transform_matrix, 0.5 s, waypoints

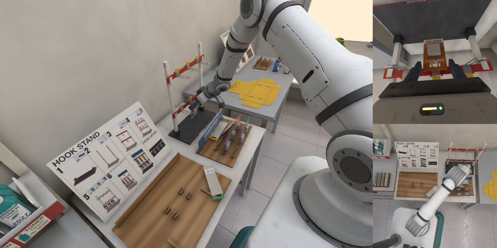R 699 -278 876, 68 10 -73, -14 99 0, 70. Base. Camera 155 319 1415, 56 -53 -64, -73 -68 -8
matrix: -0.723 -0.136 0.677 0.699 -0.096 0.991 0.096 -0.278 -0.684 0.005 -0.730 0.876; gripper: 0.070
base: 0.000 0.000 0.000

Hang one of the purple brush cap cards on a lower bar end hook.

matrix: -0.733 -0.157 0.662 0.555 -0.116 0.988 0.106 -0.294 -0.671 0.001 -0.742 0.907
